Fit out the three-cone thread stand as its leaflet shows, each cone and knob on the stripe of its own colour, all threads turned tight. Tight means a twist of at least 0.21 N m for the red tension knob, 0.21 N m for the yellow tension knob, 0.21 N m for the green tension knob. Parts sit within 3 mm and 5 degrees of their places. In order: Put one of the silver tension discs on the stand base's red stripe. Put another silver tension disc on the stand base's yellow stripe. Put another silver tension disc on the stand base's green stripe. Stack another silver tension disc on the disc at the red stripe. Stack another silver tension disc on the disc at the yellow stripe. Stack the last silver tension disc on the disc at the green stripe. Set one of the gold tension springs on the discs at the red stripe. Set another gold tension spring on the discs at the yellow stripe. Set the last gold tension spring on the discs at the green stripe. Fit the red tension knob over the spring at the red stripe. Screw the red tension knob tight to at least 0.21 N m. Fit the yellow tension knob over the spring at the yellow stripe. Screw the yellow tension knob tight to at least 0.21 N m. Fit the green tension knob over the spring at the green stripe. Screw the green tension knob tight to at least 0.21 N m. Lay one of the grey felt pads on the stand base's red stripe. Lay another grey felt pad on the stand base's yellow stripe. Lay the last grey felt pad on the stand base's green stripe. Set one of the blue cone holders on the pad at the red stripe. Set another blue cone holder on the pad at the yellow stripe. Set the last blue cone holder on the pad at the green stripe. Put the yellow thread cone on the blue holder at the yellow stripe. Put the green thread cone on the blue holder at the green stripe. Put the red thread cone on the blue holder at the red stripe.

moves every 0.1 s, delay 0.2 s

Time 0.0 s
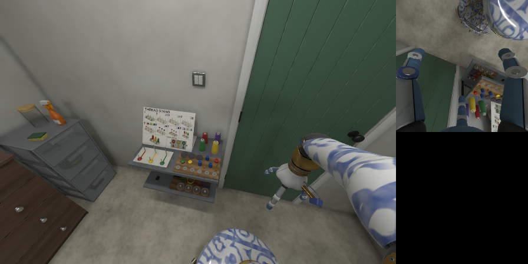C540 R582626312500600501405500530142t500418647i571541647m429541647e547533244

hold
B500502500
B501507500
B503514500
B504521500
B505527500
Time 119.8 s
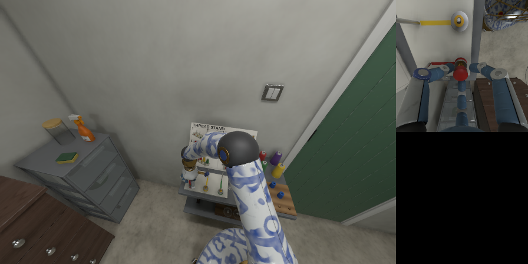C540 R491679351500600500447500415034t500474647i521512647m478512647e529560305

R500499499500450501500
R500500499500469500500
R500500500500489500500
hold
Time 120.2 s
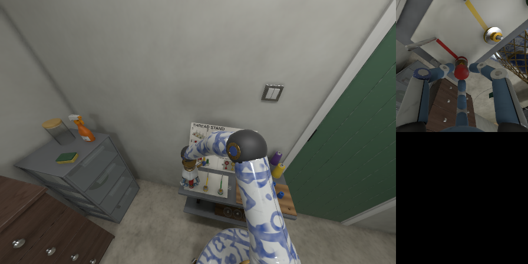C540 R492679351500600500518500402034t500474647i521512647m478512647e534562308

R500500500
Rt500503500i498499500m503499500
R500500500500501500500t500505500i496498500m505498500
R500500500500503500500t500505500
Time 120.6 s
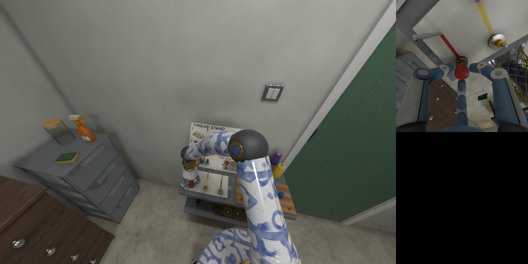C540 R491679351500600500522500403034t500475647i521512647m478512647e534562308

R500499500500505500500t500505500i496497500m504498500
R500499500500511500500t500500499i499500500m504497500
R501500500500528500500m504497500
R501500499500544500500i500500499m504497500
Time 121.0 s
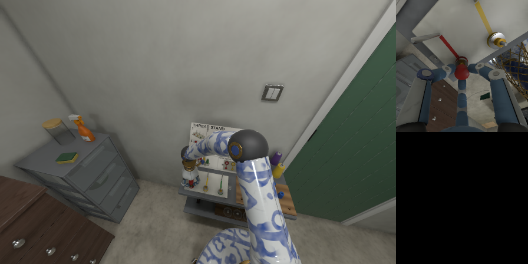C540 R491679351500600500513500401026t500478647i519511647m484510647e533562307

R500500499500551499500t500504499i495497498m504498498
R500500500500553499500t500512496i488493494m510494494
R501500500500554499500t500517493i482490490m516491489
R502500499500554500500t500518493i482489490m518489489
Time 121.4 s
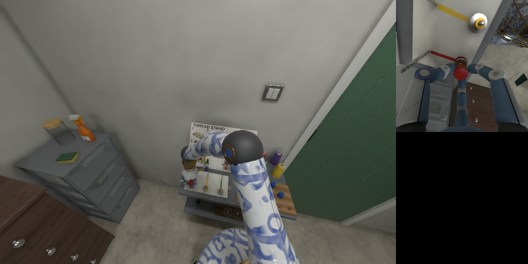C540 R491679351500600500445500416024t500477647i517510646m485508647e528560304

R501500499500553500500e483498491
R501499498499553499500t500516493i484488491
R501499498499553499500m519490489
R501500497500553499500
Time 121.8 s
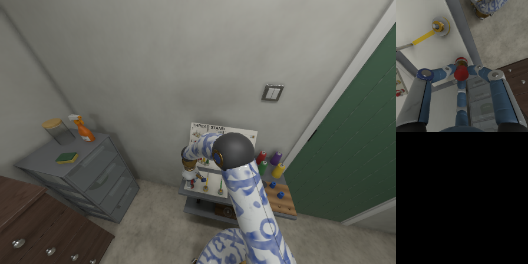C540 R491679351500600500402500481022t500479647i515511646m484508647e521559301

R501500497500554499500i485486490
R501499497500554500500
R501499497500553500500
R500500497499553500500e482502490
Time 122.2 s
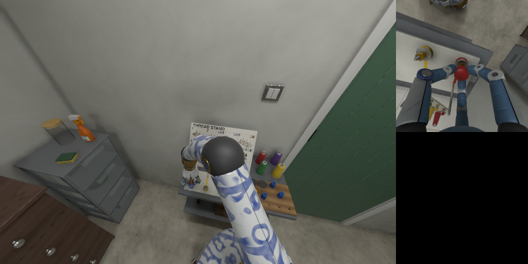C540 R492679351500600501418499558022t500479646i515511646m485509647e515559297

R500500497499553500500
R500499496500553499500
R499499497500553499500
R499499497500553500500
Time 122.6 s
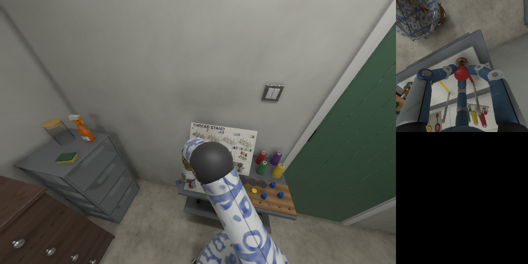C540 R492679351500600501484499599022t500480646i516511646m485509647e508561294

R499499497500554500500i484484489m519488488
R499499498500554500500
R498499498500553500500
R498499498500553500500
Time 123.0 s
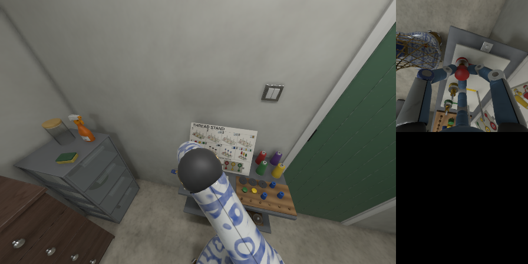C540 R492679351500600501560500580022t500480646i516511646m486509646e502562291

R499499499500553500500e482509491
R499499499500553500500
R499499500500553499500
R499499500500553499500
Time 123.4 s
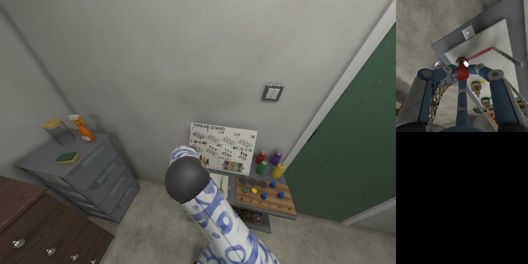C540 R492679351500600500599500513022t500480646i517510646m486509646e495566287

R499499501500553500500
R500499501500553500500
R500499501501554499500
R500499501501550499500e485513491
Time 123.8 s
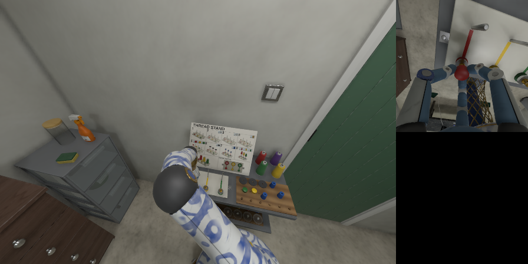C540 R492679351500600500579500438022t500479646i517510646m486509646e489570284

R501499501500531500500
R501499501500511500500
hold
hold
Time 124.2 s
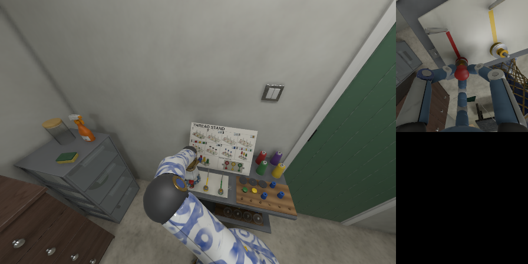C540 R491679350500600500541500409022t500480646i517510646m486509646e485573282

R502499503t500511495i487489492m513491492
R502499503500498500500t500504499i495496498m505497498
R502500503500496500500t500499500i501500500m499500500
R502500503500492500500t500498500i502500500
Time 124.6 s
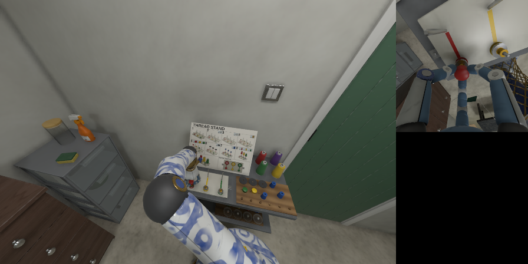C540 R491679351500600500541500409023t500479646i516511646m485510647e485573282

R502500502500474500500t500498500i503500500m500500499
R501500501500455500500t500497500m501500499
R501500500500447500500t500497500i503501500m500501499e512490507
R501500500500445500500t500498500
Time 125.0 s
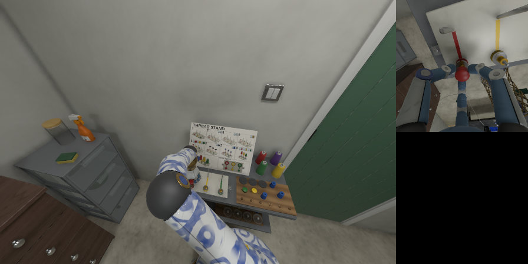C540 R492679351500600500571500430029t500477647i519512646m480511647e488571284

R500500499499446500500i502501500m501501499
R500500500499446500500m501501499
R500500500500446500500
R500500500500446501500m498501500e514492507
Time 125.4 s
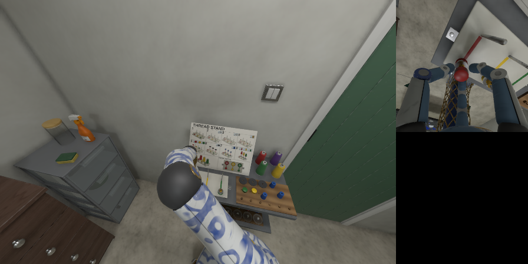C540 R492679351500600500600500503032t500475647i521512646m481512646e494567287

R500500499499447501500m497501500
R500500499499447500500
R500499500500446500500
R500499500500446501500i501500500
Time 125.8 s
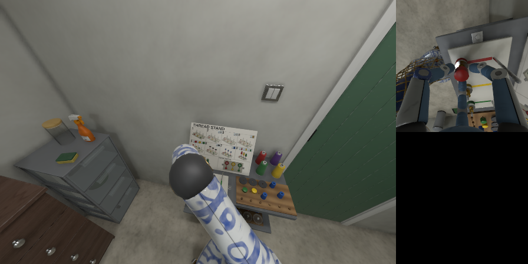C540 R492679351500600500567500574033t500475647i521513646m479513646e500563291

R500500500499447501500
R500500500499447500500
R500500500500447500500e513496507
R500499499500447501500
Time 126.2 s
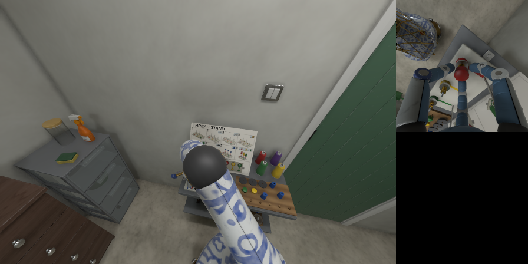C540 R492679351500600500493500600034t500475647i522513647m479513646e507561294

R500499499499446501500
R500500500499446500500
R500500500500447500500
R500500500500447501500e513499506
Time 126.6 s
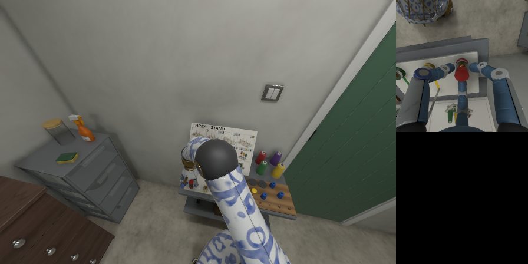C540 R492680351500600500423500564034t500475647i522513647m479513646e514560298

R500500500500447501500
R500500500500446500500
R500499500500446500500
R500499500499447501500
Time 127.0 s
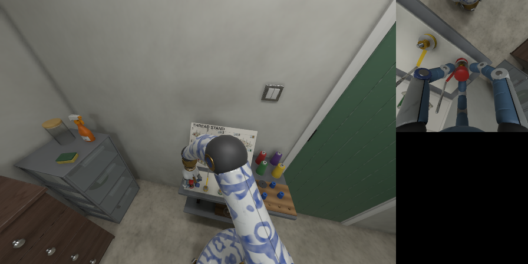C540 R492679351500600501401500489034t500475647i522513647m479513646e520560301

R500500500499447501500
R500500499500447500500
R500500499500446500500
R500500500500446501500e513503507
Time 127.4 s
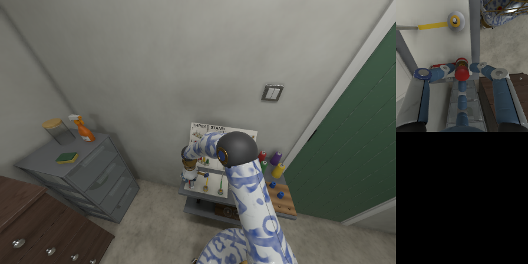C540 R492679351500600500439500421034t500475647i522513647m479513646e527560305

R500500500500447501500
R500499499500451501500
R500499500500469500500
R500500500500489500500
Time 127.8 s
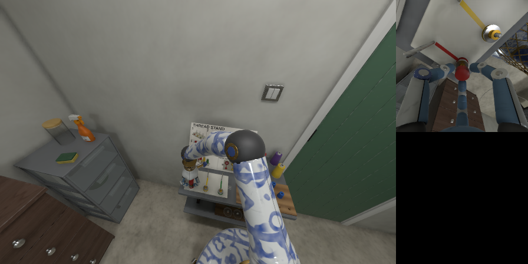C540 R492679351500600500513500401034t500475647i522513647m479513646e533562308

hold
hold
Rt500503500i498499500m501499500
R500500500500503500500t500505500i496498500m503498500
R500499500500506500500t500505500i496498500
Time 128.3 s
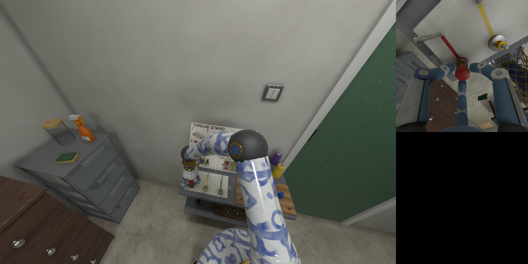C540 R492679351500600500522500403034t500475647i522513647m479513646e534562308

R500499500500511500500t500505500i496498500m503498501
R500500500500527500500t500499500i499500500m503498501
R500500500500544500500m503497500
R500500500500552499500m505497500
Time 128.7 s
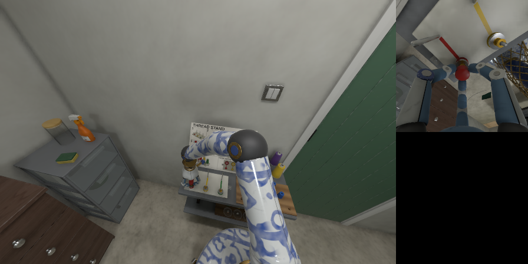C540 R492679351500600500508500400027t500479647i520511647m481511647e532562307

R501500500500553499500t500502499i498499499m501499499
R501500500500553499500t500508497i491495496m508495496
R501499500500554500500t500514494i484491492m514491491e482497490
R500499500500554500500t500516493i481489490m518487488
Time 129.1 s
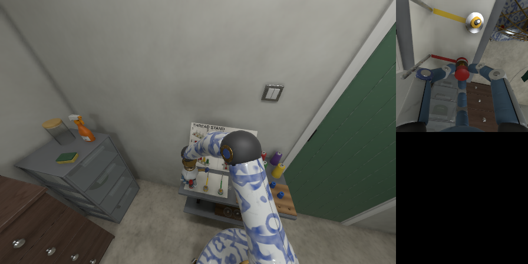C540 R492679351500600500437500422026t500478647i519511647m484510647e526560304

R500499500500553499500
R501499500500553499500m517487489
R501499500500553499500
R501499500500553499500m516486489
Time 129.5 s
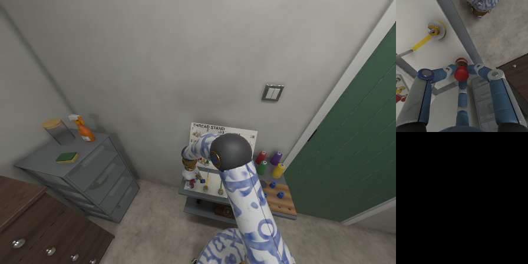C540 R492679351500600500400500492021t500480646i516510646m486510646e519560300

R501499500500553499500
R501499499501553500500
R501499499501553500500
R501499499500554499500
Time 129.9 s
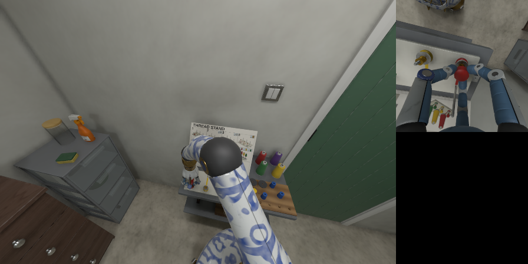C540 R492680351500600500424500565021t500480646i516510646m485510646e513560297

R500499499500554499500e482504491
R501499499500553500500
R501499499500553500500i483491491m516485489
R500499500500553499500
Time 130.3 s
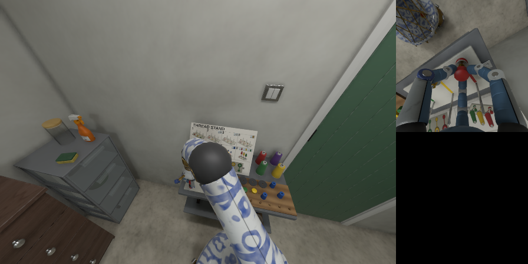C540 R492680351500600500495500600021t500480646i516510646m485510646e507561294

R500499500500553499500
R500499500501553499500e482506489
R500499499501553499500
R500498500501553500500
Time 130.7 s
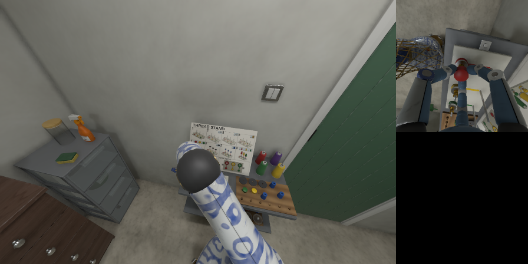C540 R492680351500600500568500573021t500480646i515510646m485509646e500564290

R500499500500553500500
R500499500500554500500
R500498500500554499500i485490491m516486489e483511490
R500498501500553499500
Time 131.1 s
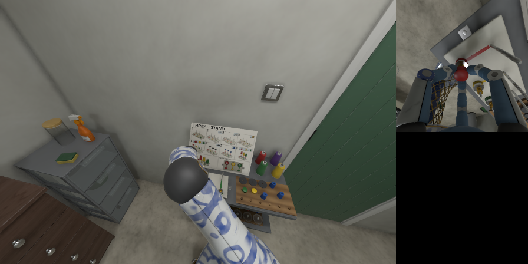C540 R492680351500600500600500503021t500480646i515510646m484509646e493567287

R500498501501553499500
R500498501501553500500
R500498501501550500500
R500498502500531499500
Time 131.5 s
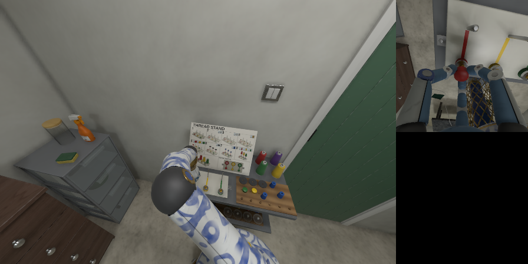C540 R492679351500600500571500430021t500480646i515510646m484509646e487572284

R500498502500511499500
hold
hold
R501499502t500511495i489491494m513489492
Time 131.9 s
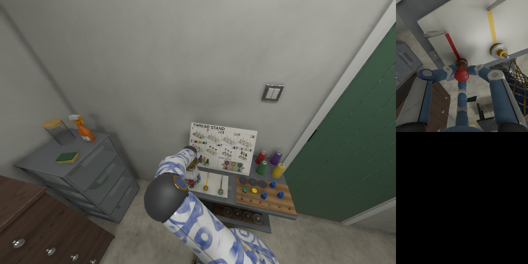C540 R492680351500600500540500408022t500481646i515511646m484510646e485574283

R501499502500498500500t500504499i496497499m504496498
R501499502500496500500t500499500i501500500m499500500
R501499502500491500500t500498500i501500500m499500500e500500501
R501500501500474500500i502500499m499500499
R500500500500456500500t500497500i502500499m499500499
